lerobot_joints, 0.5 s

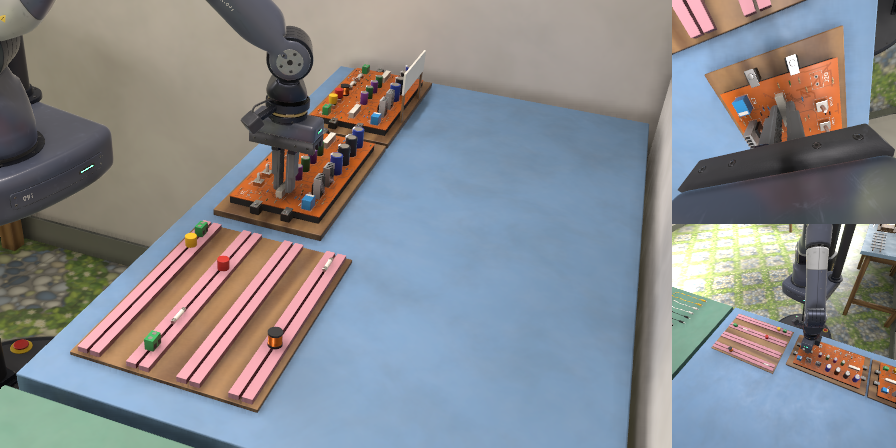R joints -34 49 87 0 45 -67, 448 262 42, 0 -1 -100, -98 -19 1, 10. Torso joints 515. Base. Camera 1107 -740 696, -41 75 -52, 85 52 6
{"j1.pos": -34.0, "j2.pos": 48.9, "j3.pos": 86.6, "j4.pos": -0.2, "j5.pos": 45.0, "j6.pos": -67.0, "grip.pos": 9, "t1.pos": 514.6, "forward.pos": 0.0, "left.pos": 0.0, "turn_left.pos": 0.0}

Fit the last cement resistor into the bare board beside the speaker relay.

{"j1.pos": -34.1, "j2.pos": 50.3, "j3.pos": 86.7, "j4.pos": -0.1, "j5.pos": 43.3, "j6.pos": -67.1, "grip.pos": 0, "t1.pos": 513.9, "forward.pos": 0.0, "left.pos": 0.0, "turn_left.pos": 0.0}
